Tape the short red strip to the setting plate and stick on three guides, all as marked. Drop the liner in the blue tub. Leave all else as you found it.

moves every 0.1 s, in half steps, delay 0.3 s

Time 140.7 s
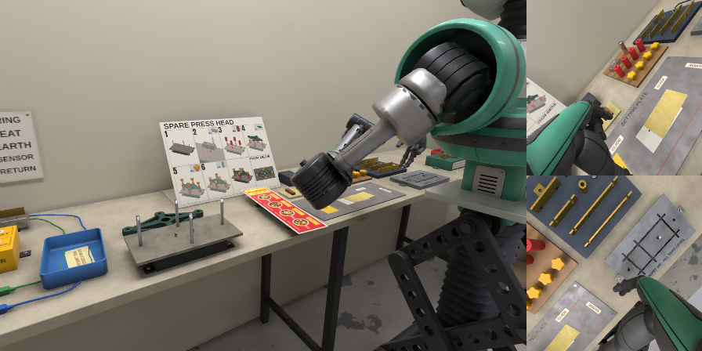C518 R640571550434557452547582533092t515494625i524601626m506603625r490540566l479539559e720500507 L571581503500600503521502402061t515505624i515402626m506457574r490460566l478461560e531552408

R458498472t500513500i500489500m500488500 L588520553500468500500t500496492i501510484e593500576
R459500471i500489500m500488500 L582522551498470499500t500498496i501508488e588490569
R458500472t500509500i500489500m500488500 L562530539500478500500t500496498i500501502m500500499r500500499l501500499e561486552
R461500475t500509500i500488500m500488500 L538542524500488500500t500499498i499498501m500500501r500499500e528486532
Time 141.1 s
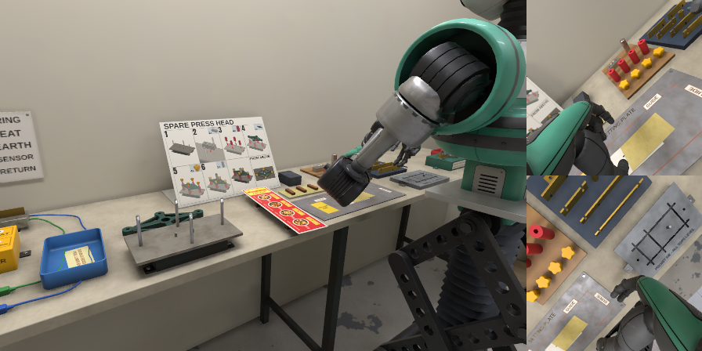C518 R630571544434557452547582533059t515511625i524585626m506585626r490540566l479539559e717500509 L591586516500600501545501411037t515487612i515414622m506457574r490460566l478461560e554557429

R474500484t500509500i500488500m500488500 L514548512t500499499i500502498m500500501r500500499e499488517
R489498491t500506500i500494500m500494500 L502550504501498498500t500498500i501506494m500500498r500500498l500500498e488490508
Rt500504500i500496500m500495500 L498534499t500497500i501505497r500500497l500500497e487494502
R500498500t500502499i500497499m500498499 Lm500500497r500500497
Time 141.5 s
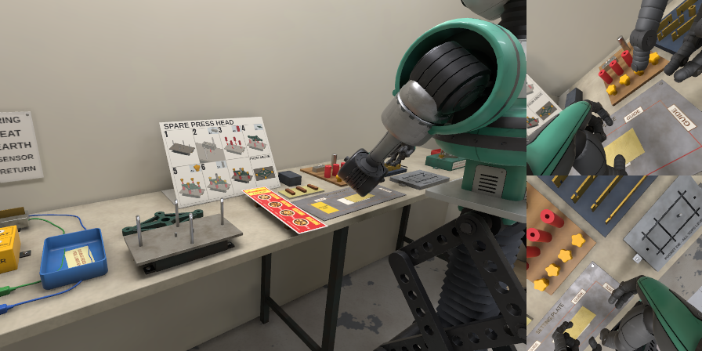C518 R623571539434557452547582533033t515522625i524571626m506571626r490540566l479539559e714500512 L602593523500600500557500418033t515485609i515418616m506457574r490460566l479461559e562554437

Rt501506498i500495499m500496499r500501498l500500499 Lm500500497r500500497l501499497
R500500500t500502500i500499500m500499500r500500501l500499500 Lt500499500m500500497r500500497
Rr500500501 Lm500500497r500500497l501499498
Rl500500501 Lt500504500i499497498m500500504r500500502l500500502
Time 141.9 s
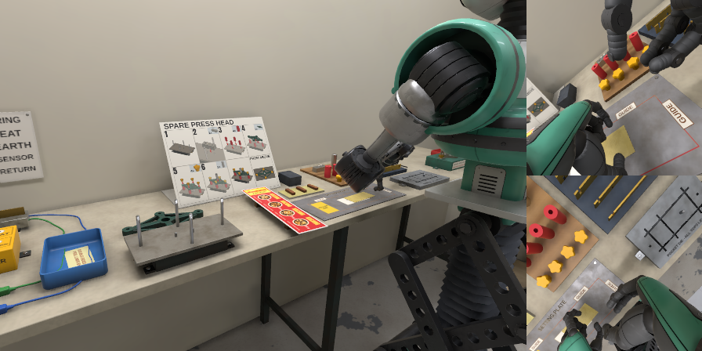C518 R622571539434557452547582533023t515527625i524565626m506565626r490540566l479539559e714500511 L602599523500600500557500418028t515483609i516423612m506456572r490460563l479461557e561553437

Rm500501500 L500500500t500507503i499494502
L497508500t500506503m500500505r500500503
L497516500r500500502l500500502e495494503
L497518500r500500502e492490506
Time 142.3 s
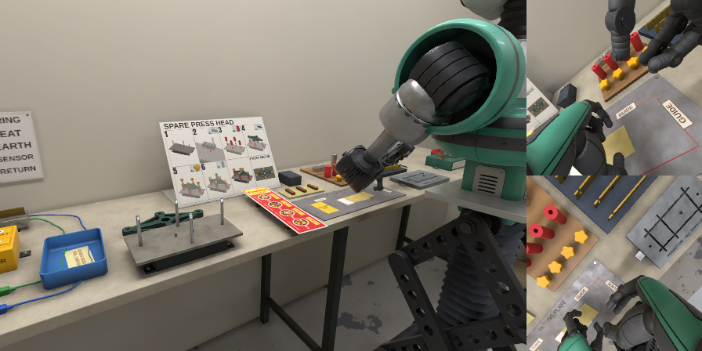C518 R622571539434557452547582533019t515529625i524564626m506564625r490540566l479539559e714500512 L602599523500600500557500418028t515482609i516423611m506457569r490460560l479460555e560553437

L499514502r500500502l500500502e492490509
L500512500r500500502
L500506500
hold
